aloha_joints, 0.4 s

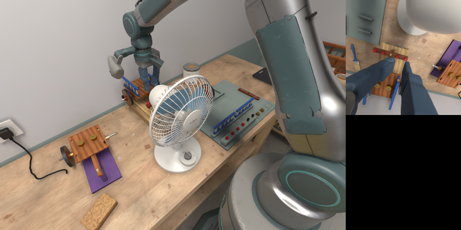R joints 5 31 91 0 57 4, 618 -45 241, 3 0 -100, 16 99 1, 22. Torso joints 273. Base. Camera 135 322 658, 49 -52 -70, -75 -66 -4
[0.079, 0.533, 1.583, 0.008, 0.997, 0.075, 0.24, 0.273, 0.000, 0.000, 0.000]

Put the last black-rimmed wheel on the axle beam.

[0.294, 0.509, 1.622, 0.011, 0.977, -0.133, 0.24, 0.273, 0.000, 0.000, 0.000]
